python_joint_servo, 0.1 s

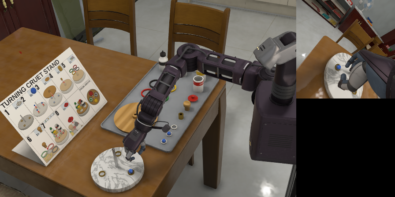R joints 94 25 -102 100 73 -45 26, 514 52 871, 6 -3 -100, 55 83 1, 11, tips 14 23 90, 14 56 92, 6 36 62, -8 34 55, -18 33 50. Torso joints 571. Base. Camera 196 894 1901, 22 -73 -65, -97 -21 -9
arm.servo_j([1.644, 0.442, -1.783, 1.743, 1.267, -0.793, 0.449])
arm.gripper.move(0.011)
arm.move_thumb(0.014, 0.023, 0.090)
arm.move_index(0.014, 0.056, 0.092)
arm.move_middle(0.006, 0.036, 0.062)
arm.move_ring(-0.008, 0.034, 0.055)
arm.move_little(-0.018, 0.033, 0.050)
torso.move(0.571)
base.move(0.000, 0.000, 0.000)

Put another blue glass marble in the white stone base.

arm.servo_j([1.695, 0.617, -1.798, 1.949, 1.205, -0.840, 0.606])
torso.move(0.570)
